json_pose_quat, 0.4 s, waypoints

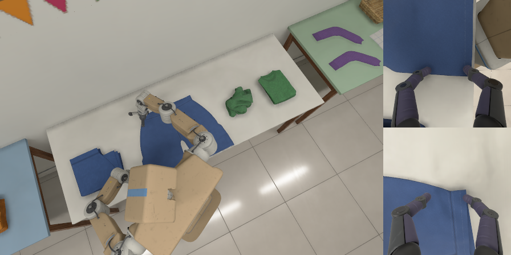R 541 -277 47, 17 18 -97, 72 -69 0, 66, tips 0 -41 146, 0 41 147. L 266 2 17, -13 -23 -97, -88 48 0, 66, tips 0 41 146, 0 -41 147. Base. Camera -96 -38 1512, 21 -25 -94, -81 -58 -2
{"right": {"position": [0.541, -0.277, 0.047], "rotation": [0.050, -0.912, -0.391, -0.117], "gripper": 0.066, "thumb": [0.000, -0.041, 0.146], "index": [0.000, 0.041, 0.147]}, "left": {"position": [0.266, 0.002, 0.017], "rotation": [0.112, 0.505, -0.853, 0.066], "gripper": 0.066, "thumb": [0.000, 0.041, 0.146], "index": [0.000, -0.041, 0.147]}, "base": [0.000, 0.000, 0.000]}

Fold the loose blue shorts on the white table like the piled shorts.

{"right": {"position": [0.542, -0.277, 0.033], "rotation": [0.050, -0.912, -0.390, -0.117], "thumb": [0.000, -0.042, 0.146], "index": [0.000, 0.040, 0.147]}, "left": {"position": [0.266, 0.002, 0.014], "rotation": [0.112, 0.505, -0.854, 0.065], "thumb": [0.000, 0.042, 0.146]}}
